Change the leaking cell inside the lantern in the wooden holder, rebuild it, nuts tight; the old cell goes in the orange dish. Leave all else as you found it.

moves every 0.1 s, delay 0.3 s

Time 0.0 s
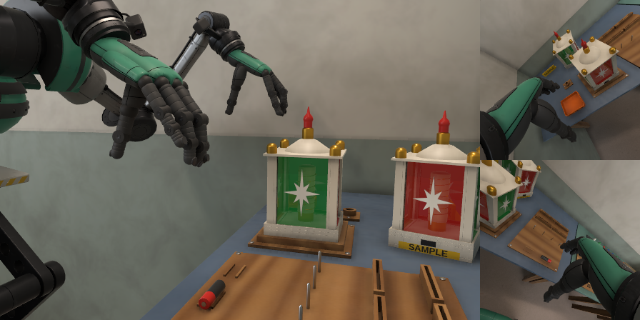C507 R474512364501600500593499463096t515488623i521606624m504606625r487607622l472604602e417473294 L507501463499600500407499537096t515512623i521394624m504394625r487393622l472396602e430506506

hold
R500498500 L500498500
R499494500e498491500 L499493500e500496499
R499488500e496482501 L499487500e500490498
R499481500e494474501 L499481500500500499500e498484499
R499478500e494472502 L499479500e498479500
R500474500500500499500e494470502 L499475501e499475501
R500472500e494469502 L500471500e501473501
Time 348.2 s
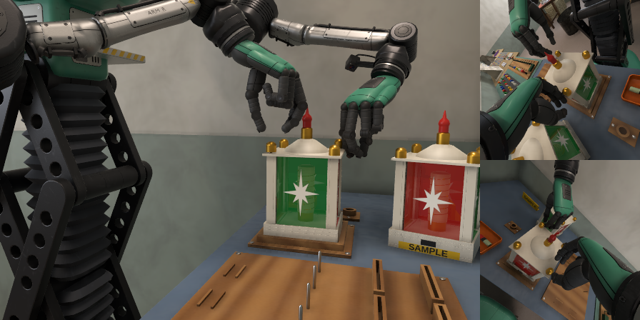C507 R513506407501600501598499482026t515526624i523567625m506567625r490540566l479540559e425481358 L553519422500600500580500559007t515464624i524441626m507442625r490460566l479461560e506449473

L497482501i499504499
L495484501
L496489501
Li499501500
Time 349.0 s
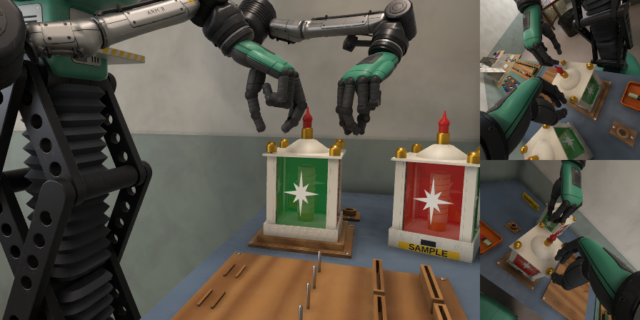C507 R513506407501600501598499482026t515526624i523567625m506567625r490540566l479540559e425481358 L551509423500600500581500559007t515464624i524442626m507442625r490460566l479461560e506450480

R500500500500486500500 L498499501500485500500t500509500i500491500m500491500
R499500500499474500500 L496499503499472500500i500493500
R499500500499463500500 L495499503499460500500e480523546
R499499500500456500500 L494499504499452501500
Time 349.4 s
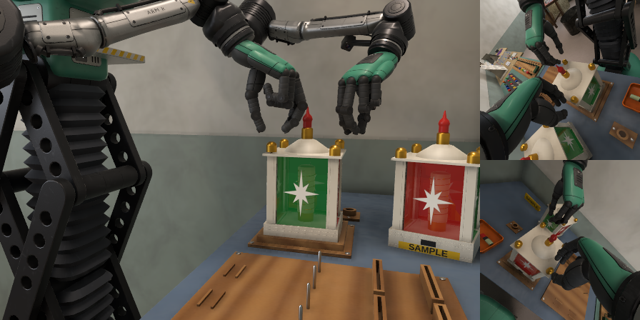C507 R513506407501600501599499487026t515526624i523567625m506567625r490540566l479540559e425481357 L551508422500600500577500564015t515468624i524438626m507438625r490460566l479461560e505451481

R499499500501455500500 L494499503499450501500
R499499499501455500500 L495498502499450500500
R499500499501454500500 L495498502500450500500
R500500499501454500500 L494498502499450501500
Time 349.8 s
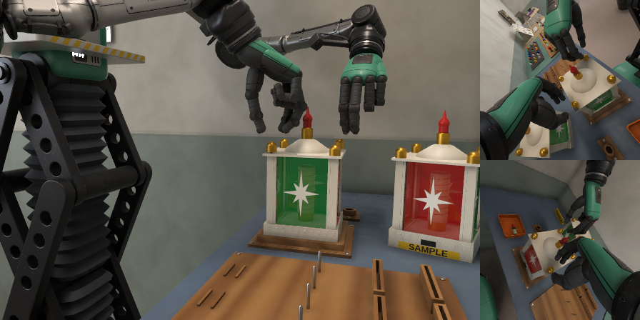C507 R513506407500600500592500538026t515526624i523567625m506567625r490540566l479540559e426476346 L549508424500600500531500595025t515473624i524433626m507433625r490460566l479461560e498459497

R500500500500454500500 L494498502499450501500
R500499501500454500500 L494498501499450500500
R499499501500454500500 L495498502499451500500
R499500500501454500500 L496499502499460500500
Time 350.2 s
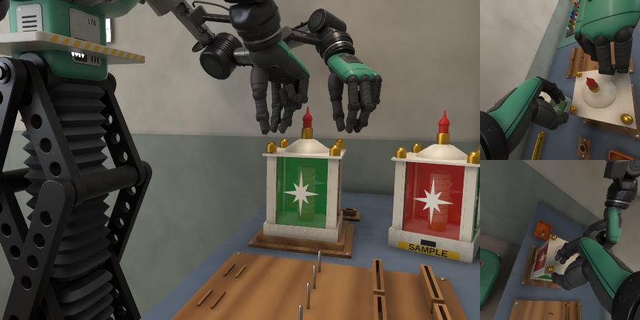C507 R513506407500600500552500586026t515526624i523567625m506567625r490540566l479540559e434468337 L547508425500600500462500592025t515473624i524433626m507433625r490460566l479461560e488465511

R499500500500455500500 L497499501500471500500
R500500501500463500500 L498500501501483501500
R500499501500473500500
R500500500500485500500
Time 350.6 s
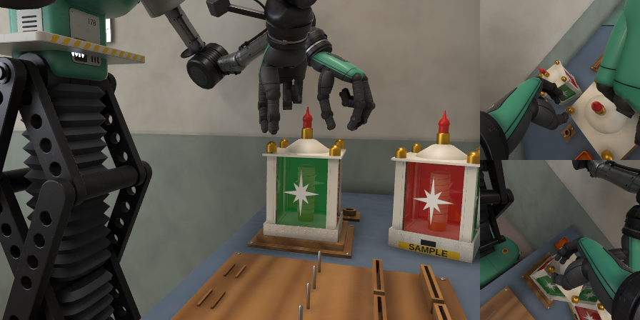C507 R512506407500600500490500599026t515526624i523567625m506567625r490540566l479540559e446462340 L545507426500600499416501554025t515473624i524433626m507433625r490460566l479461560e479471511

hold
hold
hold
hold
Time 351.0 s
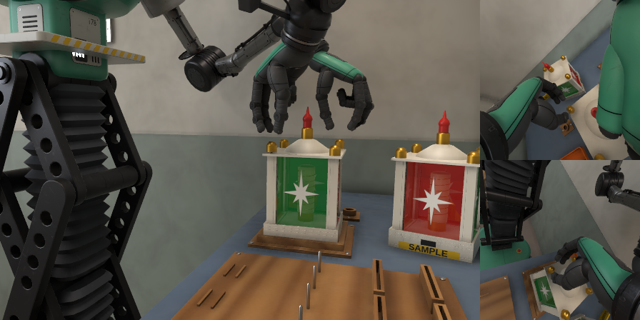C507 R512506408500600500458500591026t515526624i523567625m506567625r490540566l479540559e454459346 L545507426500600499411500545025t515473624i524433626m507433625r490460566l479461560e478473508

R501504500 L500504499
R501508500 L499509499
R501512501 L498512499
R501512500 L499513499
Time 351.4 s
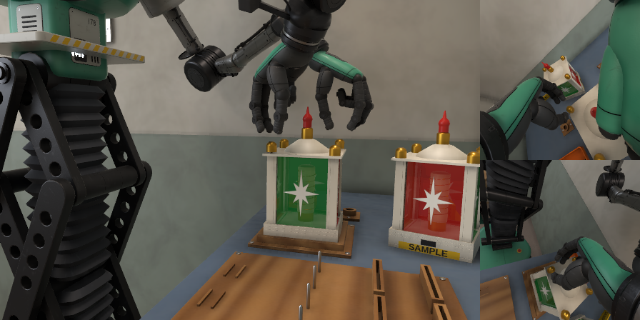C507 R512506407500600500458500591026t515526624i523567625m506567625r490540566l479540559e454459346 L545507426500600500411500545025t515473624i524433626m507433625r490460566l479461560e478473508

R500511500 L499512499
R500509500 L500510500
R500507500 L500507500
R500505500t500503500i500498500m500497500 L500504500t500496500i500504500m500502500
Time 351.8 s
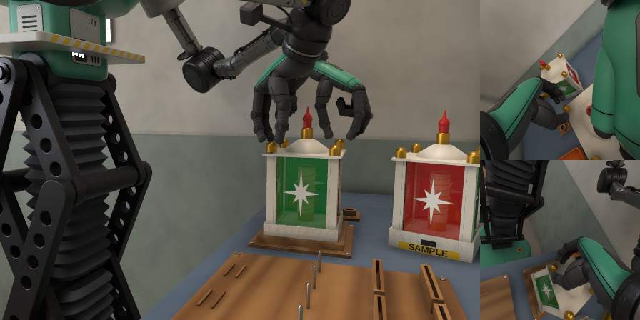C507 R513511408500600500458500591026t515526624i523567625m506567625r490540566l479540559e454460348 L544512425499600500411500545025t515473624i524433626m507433625r490460566l479461560e477474508

Rt500505500i500492500m500495500 L500502500t500494500i500506500m500508500
Rt500505500i500490500m500495500 Li500506500m500509500
Rt500505500i500495500m500495500 Lt500495500i500506500m500505500
Rt500504500i500496500m500495500 Lt500499500i500501500m499500500
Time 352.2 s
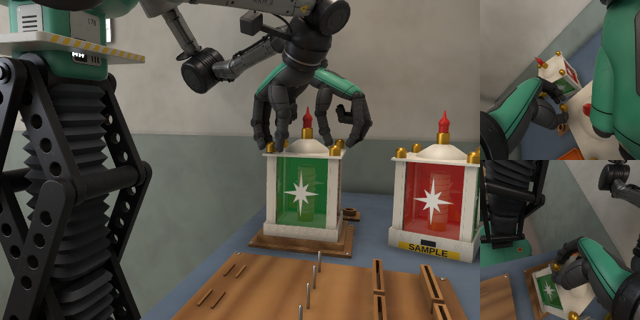C507 R513513408500600500458500591024t515527624i523566625m506566625r490540566l479540559e454461348 L544515425499600500411500545022t515471624i524435626m507434625r490460566l479461560e476475507

Rt500504500i500500499 Lt501495498i500502499m499501499r500500499l500500499
Rt500503499i500497499m500499499 Lt501491497i499504498m499503498r500500497l500500497
Rt501508497i499495498m500498498r500500498l500500498 Lt501495498i500502499m500501499
Rt501513495i499492498m500495497r500500497 Lt501494498i499503499m500502499r500500497l501500497
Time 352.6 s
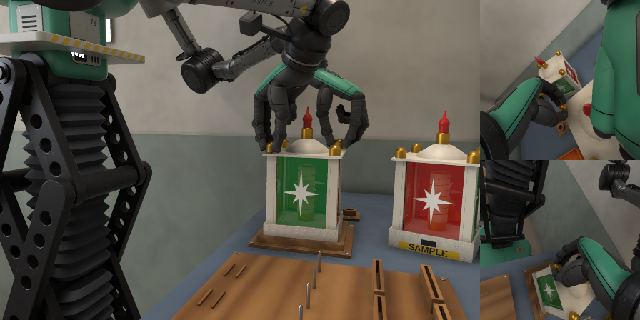C507 R513513408500600500458500591013t515532625i524560626m506560626r490540566l479540559e454461348 L544515425499600500411500545014t515468625i524440626m506440625r490460566l479461560e476475507

Rr500500497l501500497 Lt501492498m500503499r500500497l501499498
Rt501512496i498492498m500495498r500500497 Lt501491498i499504499r500500497l501499498
R500499501500504500500r500500497l501501498 L500499500500504499500r500500497l500500498
R499499501500524500500r500500497l500500498 L499500500501525499500r500500497l500500498
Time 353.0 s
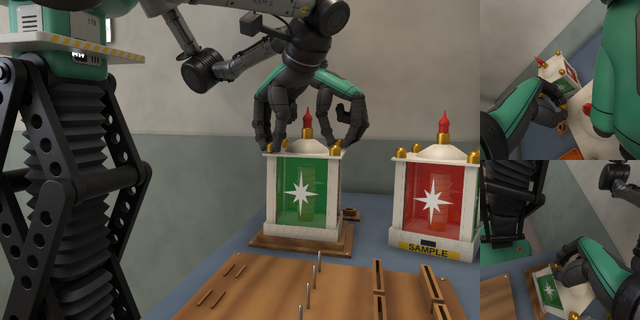C507 R513514407500600500458500591010t515534624i524559625m506559624r490540564l479540557e454461348 L544515425499600500411500545012t515467624i523441625m506440624r490460562l479461556e476475507

R499499501500546500500r500500497l500500498 L499500500501547500500l500500498
R499499500500558500500 L499500501501558500500t501491498i499505499m500504499r500499498l500499498e526473518
R499499500500559500500t503513496r500501497l500501498 L500499501500559500500t500489497i499507498m500505498
R499499500500558500500 L500499500500559501500t500488496i499508497l500499499
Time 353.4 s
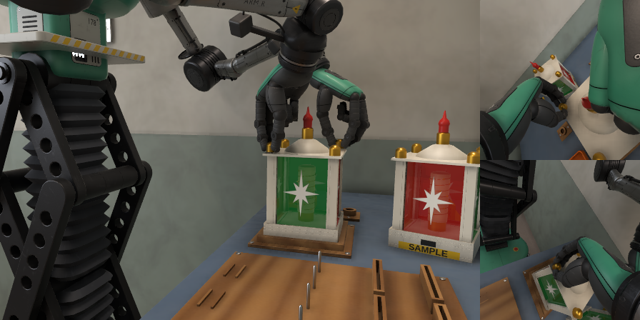C507 R513514408500600500478500598010t514534624i523558625m506559624r490540560l479540555e451462347 L544515425500600501423500564010t515466624i523440625m506441624r491460559l479460553e477473510

R499499500500558500500 L500500500500559501500t499489496r499499499l500499499
R499499501500560500500r499501499l500501498 L500500500500561501500
R499499501500562500500 L500499500500563501500m500505498r499499499
R499499501500563500500 L499499500500564501500
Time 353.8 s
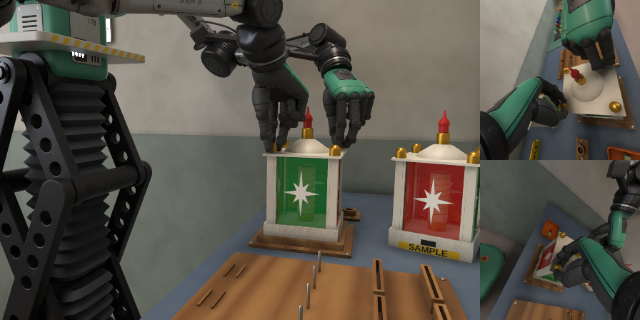C507 R513514408500600499556501583010t514534624i523558626m506559625r490541557l479541552e435468339 L545515426500600501494499600009t516465624i524441625m506441625r491459557l479459552e488463512

R500499500499563500500i499493497r500502499 L499499500500563501500
R500499500499546500500 L499499500500546501500i499506498r500498499
R499498500499523500500 L499498500501522500500
L498499500501506500500t499490497
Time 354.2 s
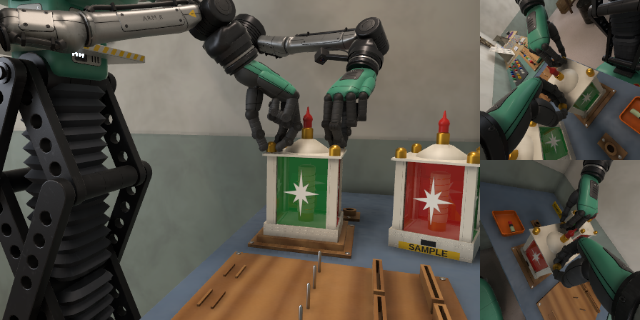C507 R512514408500600501599500511010t514534624i523558626m506559625r490541557l478542551e424478348 L545515426501600500572500570009t515465624i524441625m506441624r490458556l478458551e501457495

Lt499493498i499504499m500503499
L499499500
hold
Rt504512496
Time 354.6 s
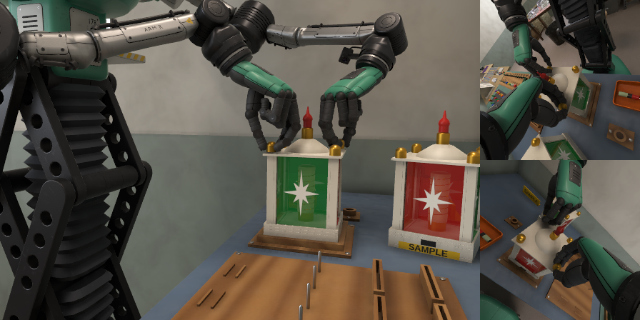C507 R512514408500600500598500480009t514534624i524558625m506559625r490543556l478542551e422483359 L545515426500600500589500545009t515466624i524441625m506441624r490457556l478458551e505452483

L499499500
hold
L498499500
hold
hold
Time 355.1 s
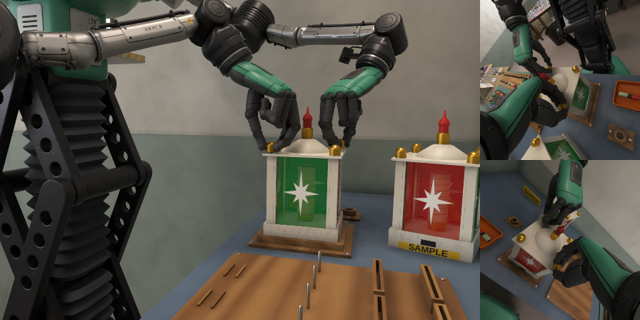C507 R512514408500600500598500481010t514534624i524558625m506559625r490543556l478542551e423483360 L545515426500600500589500545010t515466624i524441625m506441625r490457556l478458551e505452483

Rt504511497 Lt500491498
R499497501t502505499i499497499m500498499 Lt500496499i500502499m500502499
Rt500499500i500501500m500501500 L499499500500499500500t500501500i500499500m500499500
R499498501500496501500i500501500 L500499500499495500500
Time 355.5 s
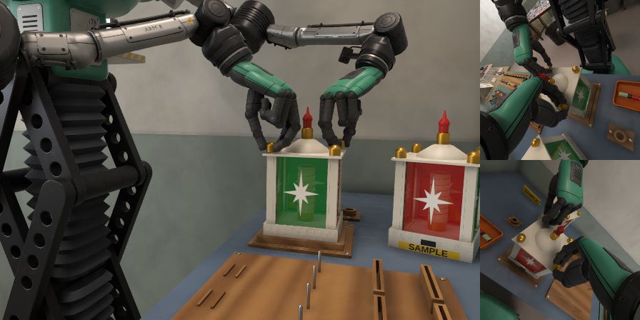C507 R512514408500600500598500481010t514534624i524558625m506559625r490543556l478542551e423482360 L545515426500600500589500545010t515466624i524442625m506441625r490457556l478458551e505452483

R500498500503476503500t500498500i500501500m500502500 L499499501495475500500t500501500i500498500m500498500
R500499500505453505500t500498500i500502500m500502500 L499499502492453500500t500502500i500498500m500497500
R500499500504440504500t500497500i500502500m500502500 L499499503494440500500t500502500i500497500m500497500
R500499500502438502500t500499500 L499499501497438500500
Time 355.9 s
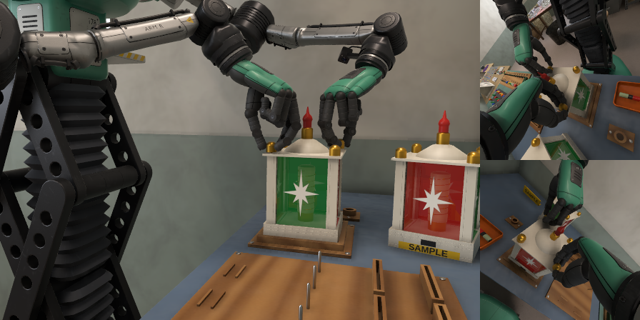C507 R512514408500600500598500482013t514532624i524560625m506561625r490543556l478542551e423482359 L545515426500600500588500547013t515468624i524441625m506440625r490457556l478458551e505452484

R500499499501440500500 L499499500498439500500i500497500m500498500r500502504l500502502
R501499499501442500500i500502500m500501500r500498504l500499503e532479489 L498499499498441499500r500501503l501502503e463517533
R501500499501443500500t500499500i500503500r500499504 L499499498498443499500r500502507l501502506
R500500500501444500500m500501500r500498507l501498506 L499499498498444499500r500500504e466523504
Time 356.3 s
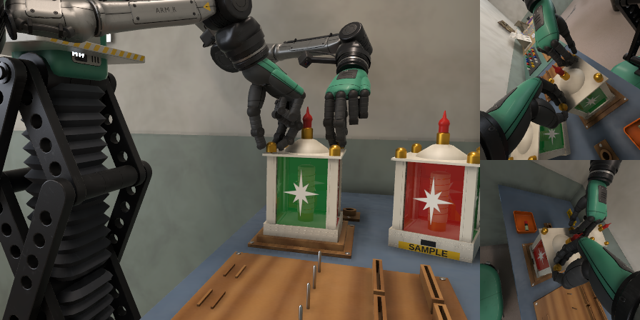C507 R512513408493600500585506553018t514530624i524562625m506563625r490543556l478542551e429474344 L544515426503600495534504594018t514470624i524438625m506437625r490457556l478458551e493462505

R500500500502443499500t501504500i500495500m500495500r500499507l501498507 L500498499499443501500t500495500i500504500m501504500r500501506l500501505
R500501499505440497500i500495500m500495500 L501500499499440505500r500501504
R500501499506451497500i500494500m500495500 L502500500499450506500t500495500i500504500l500500502
R499500499504474498500t500501499i499499499m500500499 L501500500500472504500t501500500i499500500m499500500
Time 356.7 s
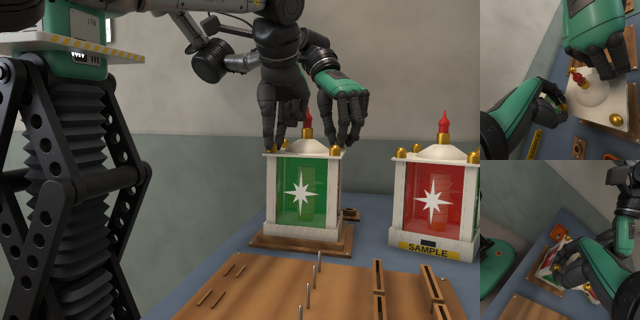C507 R513513408495600495521506598020t514529624i524564625m506564625r490541560l478540554e442466342 L544515426506600498457504590020t515471624i524436625m506436625r490459562l479461557e480469515

R499500500501505500500t500507498i499497499m500499499r500500499l500501498 L500500500501504501500t501494498i499501499m499502499r500500499l500500499
R499501500500536500500t500512497i499495498m500496498r500500497l501500497 L500500500501536500500t502489496i499504498m499504498r500500497l501500497
R499500500500555500500t501513496l501500497 L500500500501555500500t502487496i499505498m500505498
R499500500500560500500t502513496i499494498m499494498r500500497l501500497 L500499501500561500500t501488496i499505499m500505498r500500497l501499497e532474515
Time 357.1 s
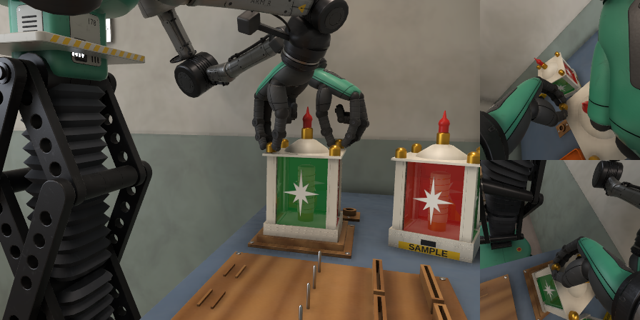C507 R513513408500600500459500591013t516532624i524560626m506559625r490541566l479539560e453462349 L544515425500600499411500546013t514467625i524439625m507438625r490460566l478461560e472478505

R499500501500561501500i499493498r500500497 L501499500500561500500r500500497l501499497
R499500501500562500500l500500498e459519498 L501500500500562500500t500490497i499506499m500506498
R499499501500562499500r500500497l500500498 L500499500500563500500r500500497l500500498
R499499501500563499500i498494498l500501498 L500499500500563501500
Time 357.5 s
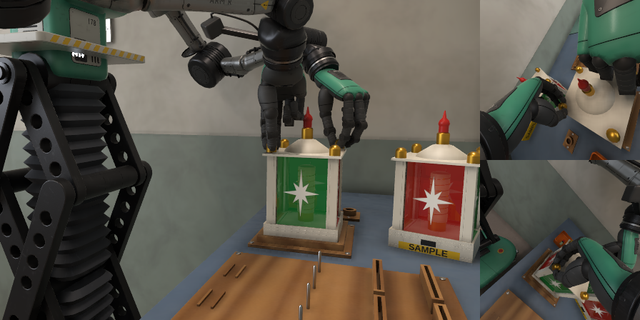C507 R513513408500600499520501598010t514534624i524559625m506559625r490540563l479539556e440467341 L544515426500600501455499589010t516464624i523440625m506439624r490460563l479461556e481469512

R499500501500563500500 L500500500500563501500t499489496m500505498r500499497l500500498
R500499500500564500500r500501498l500501498 L500500499500563500500
R499499500499553500500 L499499500500552500500
R499499500499530499500 L499499500500529500500i500504498r500499498l500499499
